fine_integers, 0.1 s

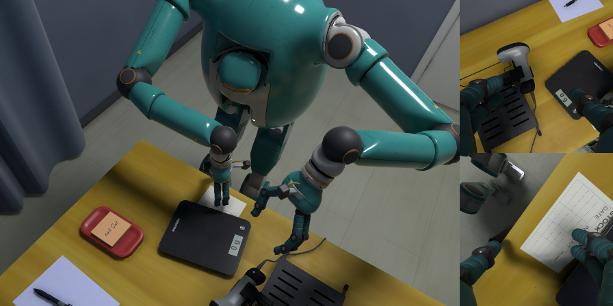R 338 75 31, -5 -4 -100, 76 65 -7, 86, tips 0 -53 146, 12 51 146, -12 51 147. L 498 291 258, 51 -23 -83, -49 -87 -6, 81, tips 0 50 145, 12 -48 147, -12 -49 147. Camera 875 361 963, -56 -27 -78, -51 85 7
33756,7483,3114,-13055,-28205,900,8636,0,-5260,14557,1151,5080,14650,-1152,5093,14654,49794,29123,25847,28132,-7699,8887,8139,0,4979,14545,1151,-4822,14655,-1151,-4917,14695

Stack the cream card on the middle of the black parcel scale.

33472,7416,2813,-13087,-28269,819,8657,0,-5250,14562,1151,5062,14649,-1152,5119,14652,49811,29129,25830,28138,-7697,8878,8177,0,5036,14544,1151,-4856,14654,-1152,-4969,14705
